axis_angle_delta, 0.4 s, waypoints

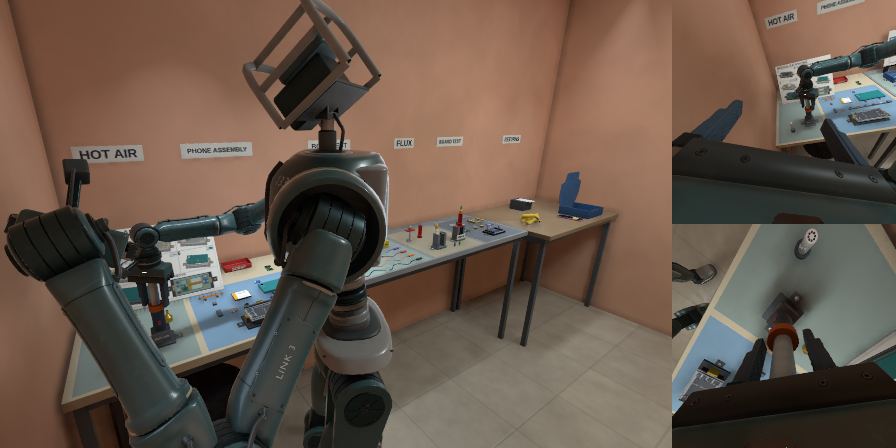R 522 -226 135, 1 -1 -100, 98 -19 1, 52. L 422 174 470, 44 -86 -25, -85 -31 -43, 110. Base. Camera 92 691 637, -11 -95 -29, -99 12 0

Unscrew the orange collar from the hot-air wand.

right position: 0.0 0.0 0.0; rotation: 0.13 0.48 0.87 0.2; gripper: 3.2
left position: 0.0 0.0 0.0
base: 0.0 0.0 0.0
